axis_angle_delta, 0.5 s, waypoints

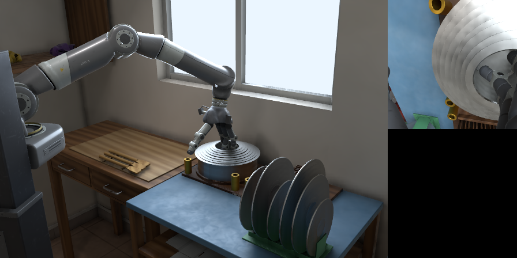R 430 -542 125, -18 13 -97, 79 -58 -23, 145, tips 0 -111 164, 30 95 175, 0 57 178, -30 90 176. Base. Camera -953 -818 721, 91 23 -34, 23 -97 -4

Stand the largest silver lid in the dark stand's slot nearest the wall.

position: -2.5 -0.8 8.9; rotation: -0.53 -0.79 0.30 2.8; gripper: 14.1; thumb: 0.0 0.3 0.2; index: 0.0 -0.1 0.0; middle: 0.0 0.0 0.0; ring: 0.0 -0.1 0.0
base: 0.0 0.0 0.0
